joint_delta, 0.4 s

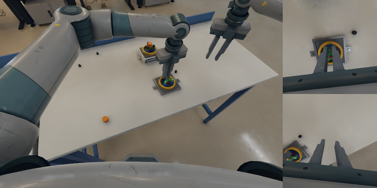R joints 92 51 -89 97 -88 93 -117, 628 -340 137, 0 0 -100, -31 -95 0, 32. L joints 87 0 -95 83 88 -84 106, 575 -121 52, 0 0 -100, 38 -92 0, 13. Torso joints 735. Base. Camera 126 -1 566, 54 1 -84, 2 -100 0

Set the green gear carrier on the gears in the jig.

R500500500499500500500500 L494499497497494504499487
